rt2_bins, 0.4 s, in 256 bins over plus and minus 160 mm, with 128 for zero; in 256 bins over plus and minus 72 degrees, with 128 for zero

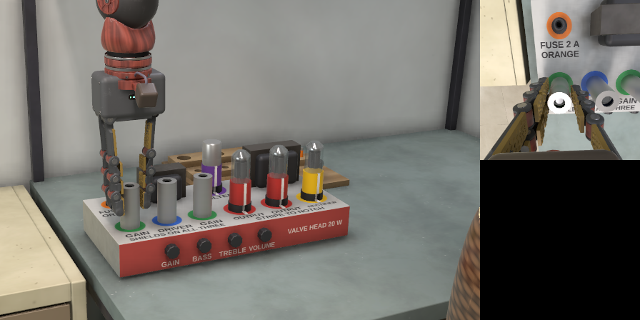R 583 343 102, 0 0 -100, -1 -100 0, 30. Base. Camera -405 690 505, 84 -44 -32, -46 -89 3

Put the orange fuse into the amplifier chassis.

0 127 128 129 128 128 128 183 128 128 128
